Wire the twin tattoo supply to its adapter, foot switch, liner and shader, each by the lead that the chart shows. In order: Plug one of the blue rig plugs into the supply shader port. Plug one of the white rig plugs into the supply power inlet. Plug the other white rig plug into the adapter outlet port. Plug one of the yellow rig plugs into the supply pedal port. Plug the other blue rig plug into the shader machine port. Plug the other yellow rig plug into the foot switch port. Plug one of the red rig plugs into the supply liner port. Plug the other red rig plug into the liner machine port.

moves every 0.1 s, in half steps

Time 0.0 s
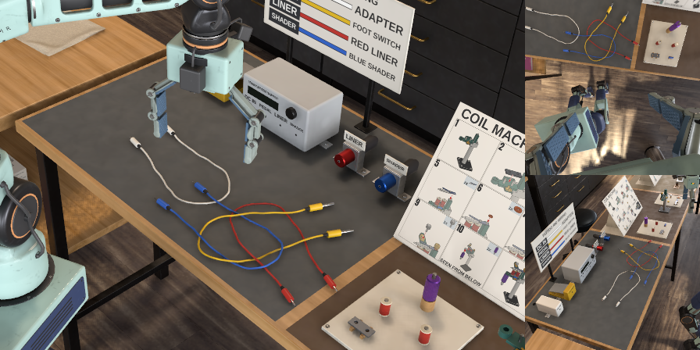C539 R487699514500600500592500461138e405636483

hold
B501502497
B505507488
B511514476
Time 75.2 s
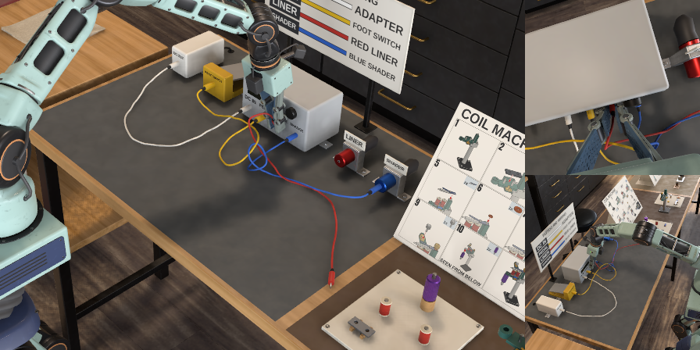C539 R522781651518597517570500428011e433681609

R496500495
R492500493
R492500493
R496500495
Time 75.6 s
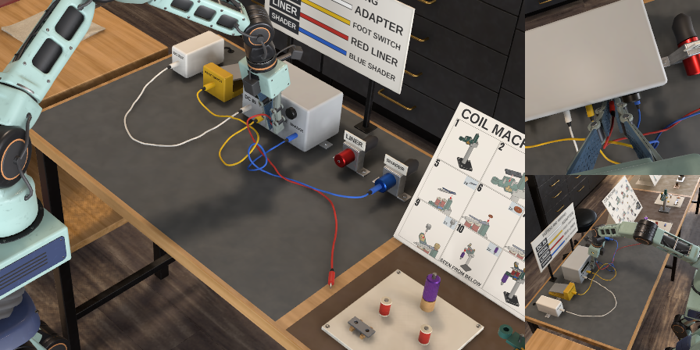C539 R521781650519596518569500428011e432678608

hold
hold
hold
R487480490e482484499
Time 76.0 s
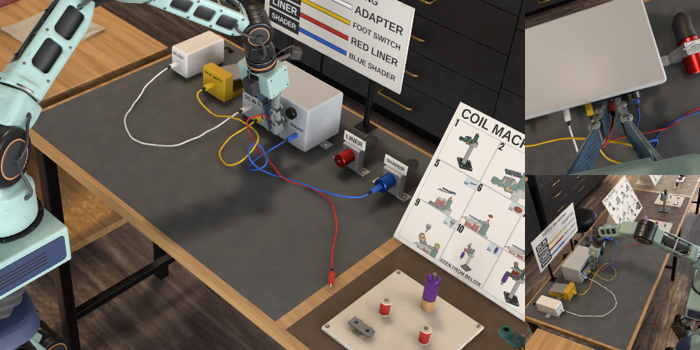C539 R520781650519597518569500428011e432678608

R471462478500498500500
R449460472500484500500
R436474466499468502500
R437488469499452502500
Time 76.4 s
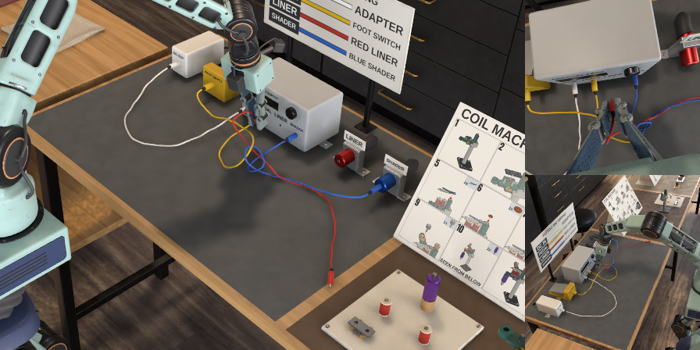C539 R509774643516596521580500440011e425667603

R445498476499440502500
R451504480499434502500e510472464
R452504478499434502500
R451502477499434502500
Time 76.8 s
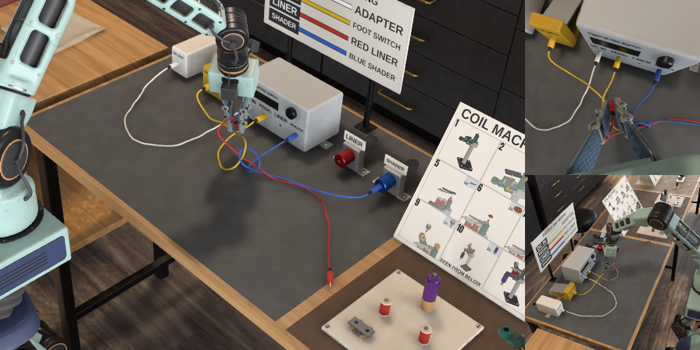C539 R498775638505596526599499485011e426659594

R450502479499436502500
R451504480499436502500
R450504479500434500500
R447502475500434500500
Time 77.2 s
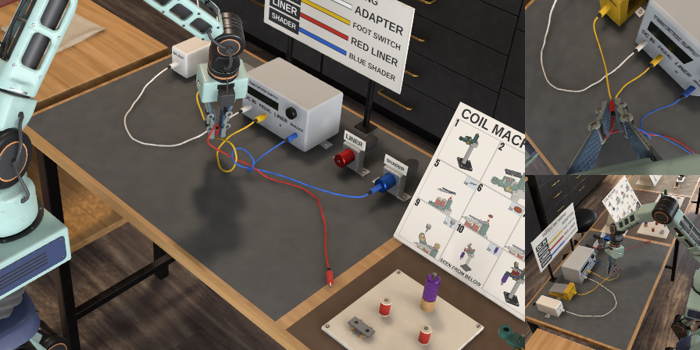C539 R487775633493597525595499533011e429655587

R444504473500440500500e498488485
R436522470499458502500
R435538472499480502500
R457546483
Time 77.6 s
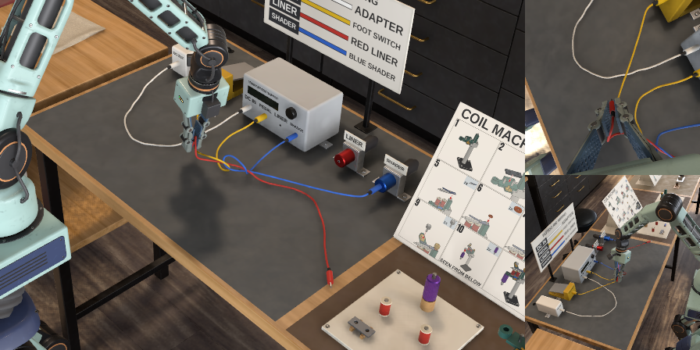C539 R474781627486597522583499556011e427652584

R482546491
R500540493
R503528490500500500515
R504512493
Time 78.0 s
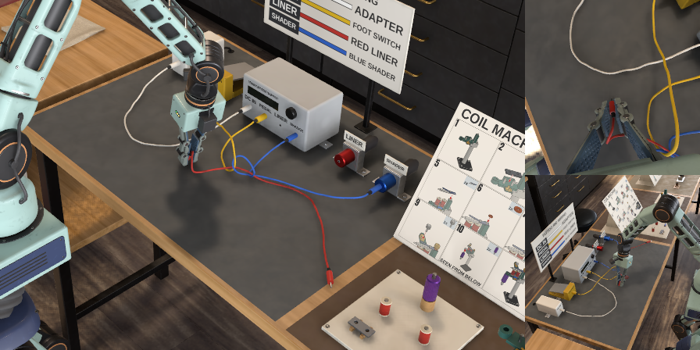C539 R474788626486597522583499556015e430655586

hold
hold
hold
hold
R500500500500500500532
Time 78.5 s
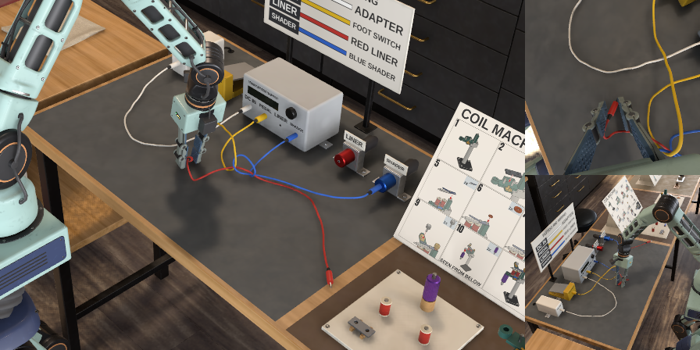C539 R474788626486597522583499556026e431655586

R500496500
R498478499500504500500
R498462499500512500500
R499464497500530500500
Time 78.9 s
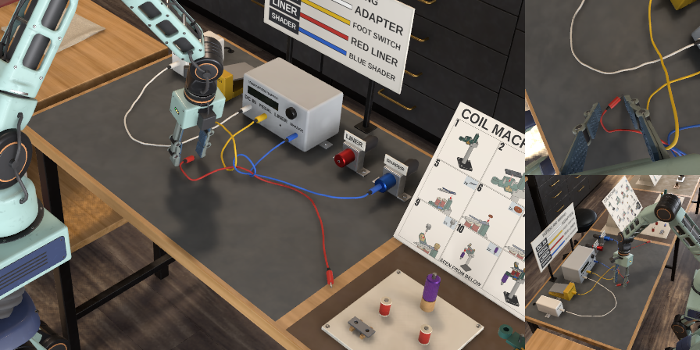C539 R474784625487597522585499552057e428653584

R500478496500546500480e467480492
R500486493500554500500e465484495
R499488490500554500500
R501488487500548500500
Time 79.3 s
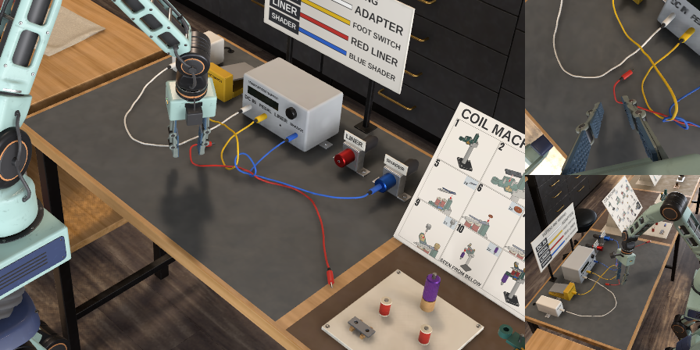C539 R474780624496596526598499517038e421649582

R502490489500540500500
R501494494499524502500
hold
hold
